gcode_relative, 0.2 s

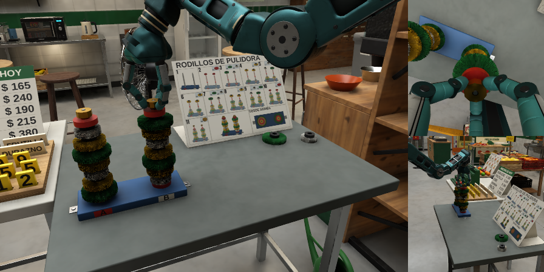R 644 61 245, -1 0 -100, -62 -78 1, 24, tips 0 -21 152, 17 10 151, -18 10 152. Base. Camera 150 472 452, 58 -69 -42, -77 -64 -2

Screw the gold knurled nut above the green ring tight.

G91 G1 X0.5 Y1.0 Z0.1 A0.2 B-0.2 C-7.3 S9.4
M100 (thumb) 0.0 5.0 -3.0
M100 (index) -5.9 -2.9 -4.9
M100 (middle) 4.9 -3.0 -5.0
